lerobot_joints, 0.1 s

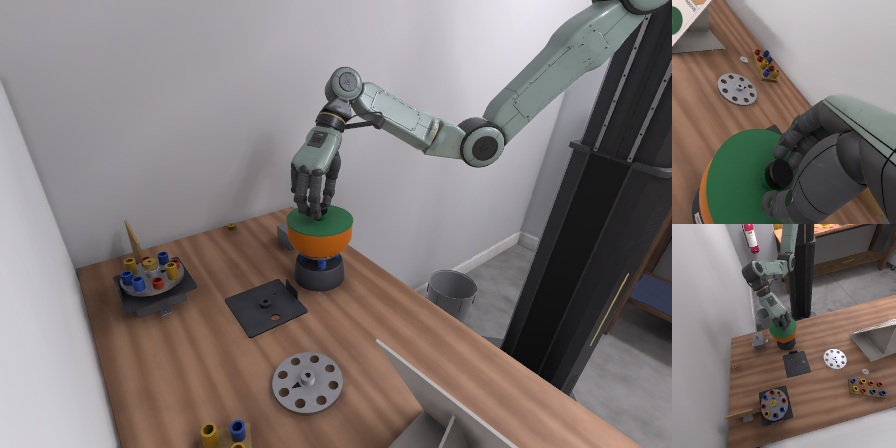R joints 18 31 84 31 -94 -51, 699 -86 1053, 0 -1 -100, 76 65 -1, 39, tips 19 27 149, 31 85 150, 8 85 150, -13 48 80. Torso joints 783. Base. Camera 922 596 1401, -31 -82 -48, -94 34 3
{"j1.pos": 18.4, "j2.pos": 31.3, "j3.pos": 84.3, "j4.pos": 30.8, "j5.pos": -93.8, "j6.pos": -51.2, "grip.pos": 33, "thumb_x.pos": 19.3, "thumb_y.pos": 27.2, "thumb_z.pos": 148.9, "index_x.pos": 30.7, "index_y.pos": 84.9, "index_z.pos": 149.9, "middle_x.pos": 7.9, "middle_y.pos": 84.9, "middle_z.pos": 149.8, "ring_x.pos": -13.0, "ring_y.pos": 48.4, "ring_z.pos": 79.9, "t1.pos": 782.7, "forward.pos": 0.0, "left.pos": 0.0, "turn_left.pos": 0.0}

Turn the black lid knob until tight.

{"j1.pos": 19.4, "j2.pos": 36.8, "j3.pos": 74.3, "j4.pos": 36.8, "j5.pos": -99.8, "j6.pos": -67.5, "grip.pos": 33, "thumb_x.pos": 19.4, "thumb_y.pos": 27.3, "thumb_z.pos": 149.0, "index_x.pos": 30.7, "index_y.pos": 85.0, "index_z.pos": 149.8, "middle_x.pos": 7.9, "middle_y.pos": 85.0, "middle_z.pos": 149.8, "ring_x.pos": -13.0, "ring_y.pos": 48.4, "ring_z.pos": 80.0, "t1.pos": 782.7, "forward.pos": 0.0, "left.pos": 0.0, "turn_left.pos": 0.0}
